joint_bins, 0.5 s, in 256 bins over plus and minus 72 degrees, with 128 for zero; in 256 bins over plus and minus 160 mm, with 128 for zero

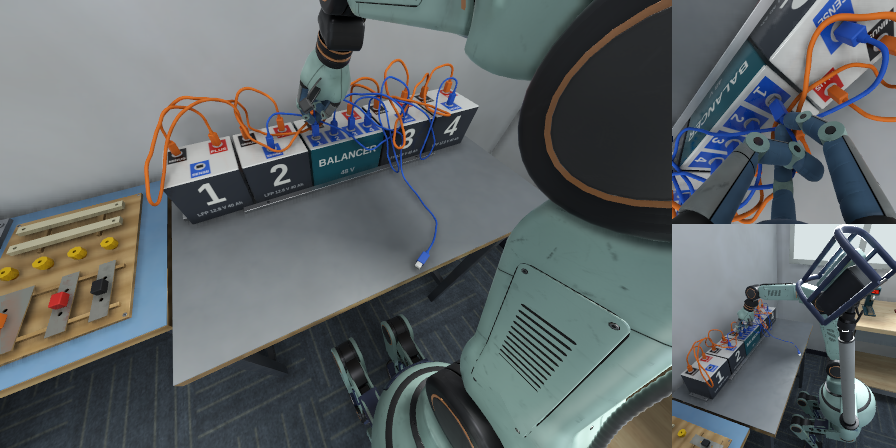R joints 1 0 83 8 59 -18, 561 18 177, 41 10 -90, 88 23 43, 14, tips 0 28 102, 8 4 147, -8 3 147. Torso joints 34. Base. Camera 87 180 448, 54 -24 -81, -41 -91 0

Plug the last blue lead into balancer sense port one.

128 129 133 128 122 127 9 128 128 128 134 132 132 120 130 132 128 128 128 128
